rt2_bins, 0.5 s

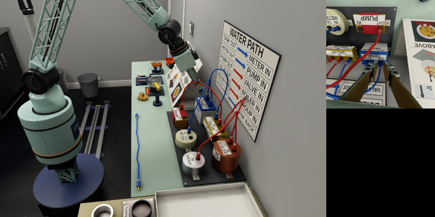R 870 -204 155, 49 -6 -87, 12 99 0, 24. Camera 554 -1172 701, 10 83 -55, 99 -12 0

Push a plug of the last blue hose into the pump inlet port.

0 74 131 187 163 140 93 221
